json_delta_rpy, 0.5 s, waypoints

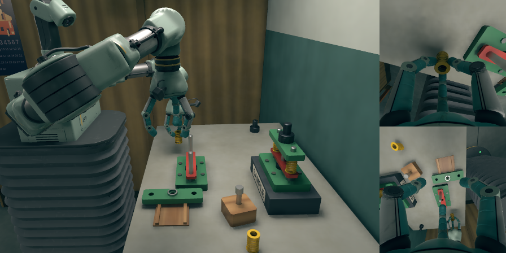R 412 -255 289, 1 0 -100, -76 65 -1, 76, tips 0 -46 147, 40 23 147, -40 23 146. L 407 151 98, 0 0 -100, 78 -62 0, 25, tips 0 20 146, 19 -11 146, -17 -10 147. Base. Camera 464 -913 563, -1 92 -38, 100 0 -3

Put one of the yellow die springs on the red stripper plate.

{"right": {"position": {"x": 0.4, "y": -0.8, "z": -0.4}, "rotation": {"roll": 0.1, "pitch": 0.0, "yaw": 0.0}, "thumb": {"thumb_x": 0.0, "thumb_y": -0.7, "thumb_z": -0.8}, "index": {"index_x": 0.2, "index_y": 0.4, "index_z": 0.0}, "middle": {"middle_x": 0.1, "middle_y": -0.2, "middle_z": 0.0}}, "left": {"position": {"x": 40.8, "y": -86.3, "z": 93.9}, "rotation": {"roll": 0.1, "pitch": 0.1, "yaw": 7.0}, "grip": 0.07, "thumb": {"thumb_x": 0.0, "thumb_y": -16.0, "thumb_z": -8.0}, "index": {"index_x": -19.6, "index_y": 11.0, "index_z": -11.0}, "middle": {"middle_x": 20.0, "middle_y": 13.1, "middle_z": -12.0}}, "base": {"forward": 0.1, "left": -0.1, "turn_left": 0.0}}
